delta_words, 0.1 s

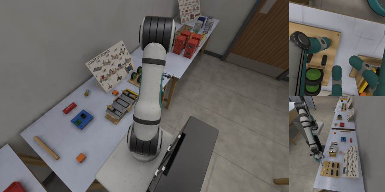R 82 741 661, -1 100 4, -97 0 -25, 43, tips 0 -30 147, 110 -36 132, 18 24 146, -18 24 147, -113 -36 129. Base. Camera 1735, 0 81 59, 100 0 0

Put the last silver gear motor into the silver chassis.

R left 54 up 2 near 1 tipnear 1 cw 18 open 1t500500500i504499496m500500500r500500500l499500500 B500500500
